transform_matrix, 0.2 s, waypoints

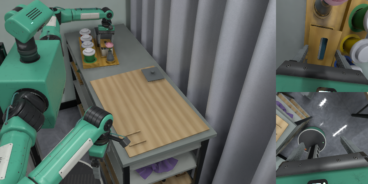R 355 -372 260, -1 0 -100, -23 -97 0, 110. L 300 805 97, -10 -8 -99, -98 -19 11, 81. Base. Camera 450 -998 1080, 4 78 -63, 100 -4 1
right matrix: 0.973 -0.229 -0.009 0.355 -0.229 -0.973 0.000 -0.372 -0.009 0.002 -1.000 0.260; gripper: 0.110
left matrix: 0.197 -0.975 -0.099 0.300 -0.978 -0.190 -0.084 0.805 0.063 0.113 -0.992 0.097; gripper: 0.081
base: 0.000 0.000 0.000

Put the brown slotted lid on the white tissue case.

right matrix: 0.973 -0.230 -0.010 0.355 -0.230 -0.973 0.000 -0.372 -0.010 0.002 -1.000 0.260
left matrix: 0.197 -0.975 -0.102 0.303 -0.978 -0.189 -0.084 0.809 0.063 0.116 -0.991 0.092; gripper: 0.077
